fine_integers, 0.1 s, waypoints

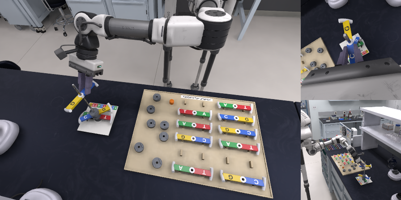R 714 -402 211, 54 -20 -82, -33 -94 1, 19. Base. Camera 1009 -79 668, -52 -14 -84, -17 98 -6
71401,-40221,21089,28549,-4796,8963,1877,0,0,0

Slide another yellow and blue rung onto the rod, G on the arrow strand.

71404,-40240,12940,28524,-4812,8967,900,-13,-25,-1
